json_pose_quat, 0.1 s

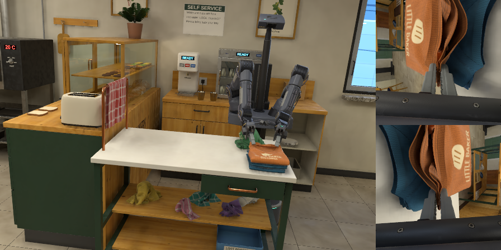R 667 -85 863, 79 23 -57, 59 2 81, 6. L 663 49 862, 80 -19 -58, -59 -1 -81, 7. Base. Camera 2508 -268 1452, -96 -10 -27, -12 99 6
{"right": {"position": [0.667, -0.085, 0.863], "rotation": [0.249, 0.582, 0.669, 0.389], "gripper": 0.006}, "left": {"position": [0.663, 0.049, 0.862], "rotation": [0.259, -0.602, 0.653, -0.381], "gripper": 0.007}, "base": [0.000, 0.000, 0.000]}

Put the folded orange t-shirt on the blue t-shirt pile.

{"right": {"position": [0.657, -0.085, 0.862], "rotation": [0.250, 0.581, 0.669, 0.390], "gripper": 0.000}, "left": {"position": [0.653, 0.048, 0.860], "rotation": [0.260, -0.602, 0.652, -0.382], "gripper": 0.001}}
